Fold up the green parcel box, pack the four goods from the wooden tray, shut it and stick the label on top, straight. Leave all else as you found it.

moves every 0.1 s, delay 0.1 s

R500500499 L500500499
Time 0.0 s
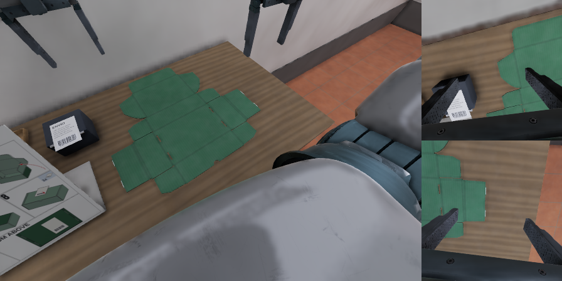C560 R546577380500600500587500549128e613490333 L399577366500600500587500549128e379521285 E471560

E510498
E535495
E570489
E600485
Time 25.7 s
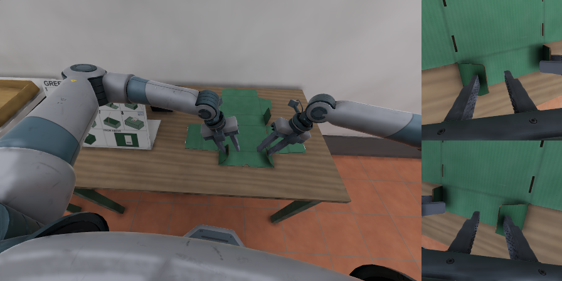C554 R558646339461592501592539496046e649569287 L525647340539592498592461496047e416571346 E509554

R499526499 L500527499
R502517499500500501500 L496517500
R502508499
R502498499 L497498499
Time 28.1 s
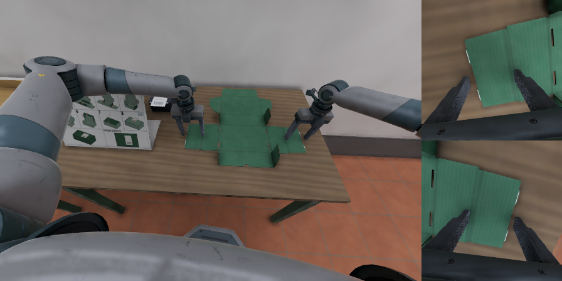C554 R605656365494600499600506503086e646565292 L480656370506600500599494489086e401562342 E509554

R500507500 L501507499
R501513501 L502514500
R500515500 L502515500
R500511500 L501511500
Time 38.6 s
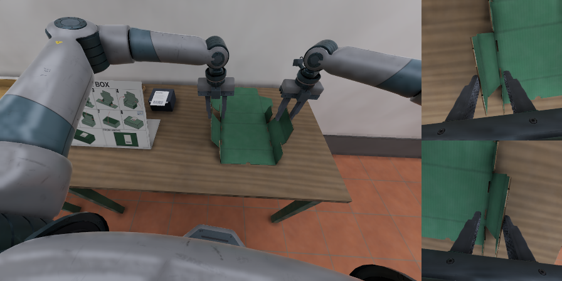C554 R580626369496600500600504496042e637550304 L508624371504600500600496496048e424544350 E509554

R491472489 L498481514501516498500e499488499
R476485480500500499500 L502494517501520500506
R465497475500500497500 L505504518501523501500
R460503473500500496500 L506507519501523501505
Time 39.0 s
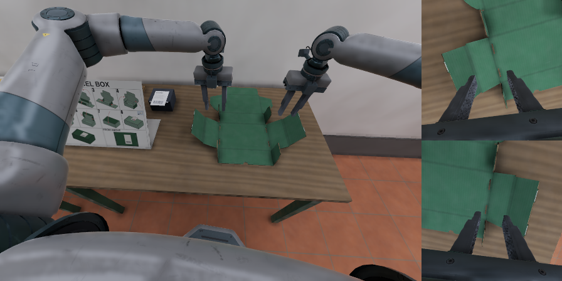C554 R576617365495600500600505496042e637545303 L507617376506600499597494476059e424541350 E509554

R458505472499500497500 L506507519501523501500
R458506472499500497495 L506506519501523501506
R458507473 L506506519501523500500
R458508474500500499493 L506507519502523500505
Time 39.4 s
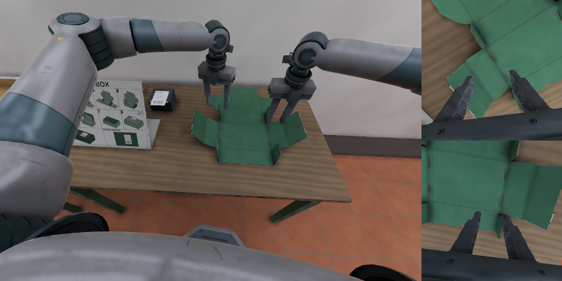C554 R564618356499600500600501496037e633545307 L509620382505600498588495453070e428543351 E509554

R457508474e478500517 L505508519502523500500
R457508475500500500494e476501518 L505507519502523501505e518505502
R457508475 L505507519501523501500e520505502
R456509475499499500493 L505507519502523501506e520504502
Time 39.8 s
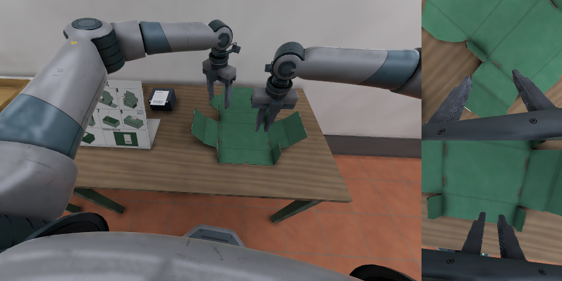C554 R549620348500600500600500496024e626544313 L511622389504600498572496430080e434546351 E509554

R456510475 L505509517502524501500e518506501
R457510475500500501493 L505511515502524501505
R457509475500500501500 L504511512501523500500
R457509475500500501497 L503513509501523500506
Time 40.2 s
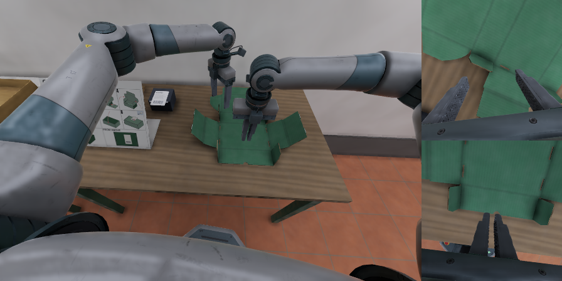C554 R534624339500600500600500496010e616547320 L513625396502600498549497413091e440548352 E509554

R457510475 L502515507502523500500
R458511476500500500495 L501518505502523501505
R464518479 L500520503502523501500
R472525484 L500520501501522501500
